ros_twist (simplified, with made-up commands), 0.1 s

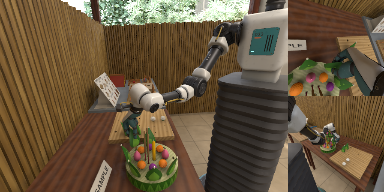R 555 -340 92, -2 27 -96, 8 -96 -28, 9, tips 16 35 125, 24 59 126, 6 59 125, -10 43 56, -22 42 51. Base. Camera 888 131 493, -62 -71 -33, -74 67 -4

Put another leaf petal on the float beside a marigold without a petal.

twist: {linear: {x: 0.001, y: 0.010, z: -0.020}, angular: {x: 0.00, y: 0.00, z: 0.00}}
gripper: {position: 0.000}
thumb: {thumb_x: 0.000, thumb_y: 0.000, thumb_z: 0.000}
index: {index_x: 0.000, index_y: 0.000, index_z: 0.000}
middle: {middle_x: 0.000, middle_y: 0.000, middle_z: 0.000}
ring: {ring_x: 0.000, ring_y: 0.000, ring_z: 0.000}
little: {little_x: 0.000, little_y: 0.000, little_z: 0.000}
cmd_vel: {linear: {x: 0.000, y: 0.000}, angular: {z: 0.00}}
